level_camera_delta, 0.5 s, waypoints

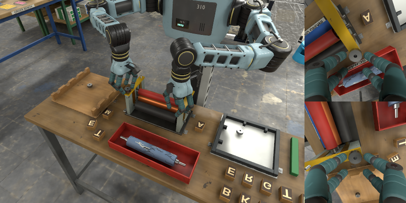R -117 508 647, 0 100 0, -66 0 -75, 32, tips 18 -24 131, 19 24 131, -19 24 131, -19 -24 131. L 86 508 522, 0 100 0, 53 0 -85, 32, tips 18 24 131, 19 -24 131, -19 -23 131, -19 23 131. Base. Camera 1469, -1 67 74, 100 1 0

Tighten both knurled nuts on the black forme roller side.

R496500485499404500501t500500500i500500500m500499500r500500500 L512501491500403500501t500500500i500500500m500500500r500500500 B500500500
